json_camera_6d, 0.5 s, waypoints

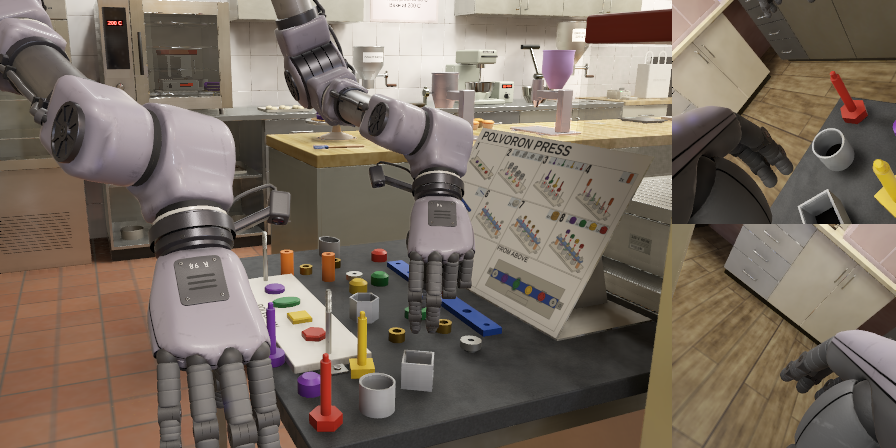R -75 156 482, 0 97 25, 37 23 -90, 96, tips 15 -12 123, 26 105 124, 5 106 125, -16 106 122, -40 102 103. L 107 105 790, -1 97 25, 11 -25 96, 59, tips 15 -11 124, 24 -85 126, 5 -84 125, -11 -40 66, -27 -38 59. Base. Camera 397, 0 -97 -25
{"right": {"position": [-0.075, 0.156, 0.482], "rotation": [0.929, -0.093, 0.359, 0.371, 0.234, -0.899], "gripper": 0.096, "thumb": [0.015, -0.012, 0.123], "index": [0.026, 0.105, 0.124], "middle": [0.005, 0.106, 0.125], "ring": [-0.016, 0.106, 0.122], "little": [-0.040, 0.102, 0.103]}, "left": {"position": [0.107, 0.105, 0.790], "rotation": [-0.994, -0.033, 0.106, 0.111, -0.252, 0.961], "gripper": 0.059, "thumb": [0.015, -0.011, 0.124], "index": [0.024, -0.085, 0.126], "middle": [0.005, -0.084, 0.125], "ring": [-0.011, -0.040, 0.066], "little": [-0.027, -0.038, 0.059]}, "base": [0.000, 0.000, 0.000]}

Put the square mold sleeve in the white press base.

{"right": {"position": [-0.075, 0.156, 0.482], "rotation": [0.929, -0.093, 0.359, 0.371, 0.235, -0.898], "gripper": 0.096, "thumb": [0.015, -0.012, 0.123], "index": [0.026, 0.105, 0.124], "middle": [0.005, 0.106, 0.125], "ring": [-0.016, 0.106, 0.122], "little": [-0.040, 0.102, 0.103]}, "left": {"position": [0.103, 0.145, 0.790], "rotation": [-0.984, -0.045, 0.171, 0.177, -0.250, 0.952], "gripper": 0.058, "thumb": [0.015, -0.010, 0.124], "index": [0.024, -0.083, 0.125], "middle": [0.005, -0.083, 0.125], "ring": [-0.011, -0.041, 0.066], "little": [-0.027, -0.037, 0.059]}, "base": [0.000, 0.000, 0.000]}
